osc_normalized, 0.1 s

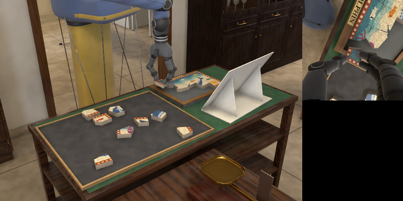R 626 -323 82, 0 0 -100, 99 11 0, 32, tips 0 -26 177, 15 27 179, -15 30 177. Camera 1423 -1535 710, -51 73 -46, 82 57 -2

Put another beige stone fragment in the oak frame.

[0.001, 0.030, -0.009, 0.002, -0.001, -0.013, 0.78, 0.000, 0.000, 0.000, 0.000, 0.000, 0.000, 0.000, 0.000, 0.000]
